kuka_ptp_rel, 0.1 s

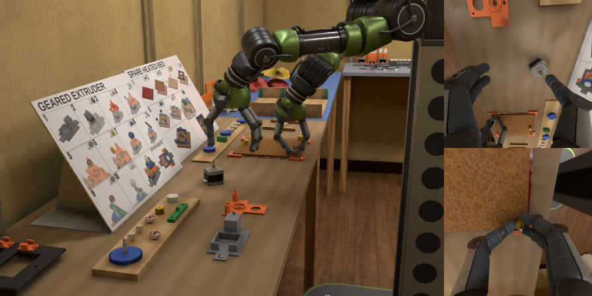R joints -66 -9 83 -37 -61 -104, 257 53 26, -6 -1 -100, -100 -7 6, 6, tips 0 -12 145, 12 12 147, -12 10 146. L joints 28 -20 107 27 -56 135, 368 329 117, 0 0 -100, 99 -14 0, 94, tips 0 56 146, 12 -54 147, -12 -55 147. Torso joints 838. Base. Camera 80 1456 444, 26 -92 -28, -96 -26 -2

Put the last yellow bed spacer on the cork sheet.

R: GRIP(10.1)
R: SET_thumb({thumb_x 0.0, thumb_y -1.4, thumb_z 0.1})
R: SET_index({index_x 0.0, index_y 2.5, index_z 0.4})
R: SET_middle({middle_x 0.0, middle_y 1.5, middle_z 0.3})
L: GRIP(94.1)
